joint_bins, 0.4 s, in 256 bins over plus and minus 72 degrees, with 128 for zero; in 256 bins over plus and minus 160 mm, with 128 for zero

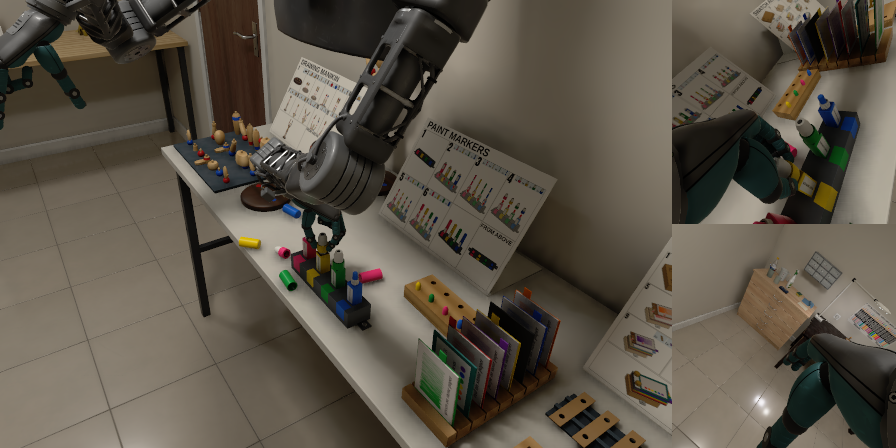R joints 45 36 -42 123 33 -101 52, 511 -141 1302, 0 0 -100, 100 0 0, 96, tips 15 -12 123, 23 106 124, 6 106 125, -10 40 66. L joints 36 -1 -116 87 67 -92 -121, 59 -14 915, 0 0 -100, 68 -73 0, 18, tips 16 -29 124, 24 -62 125, 7 -62 125, -10 -42 56. Torso joints 631. Base. Camera 683 706 1585, -57 -62 -54, -74 67 1

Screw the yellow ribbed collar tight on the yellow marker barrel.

128 128 128 128 128 128 128 255 128 128 128 128 128 128 128 128 128 128 128 128 123 132 135 129 123 125 130 57 127 144 132 129 120 130 128 120 131 128 128 128 128 128 128 128
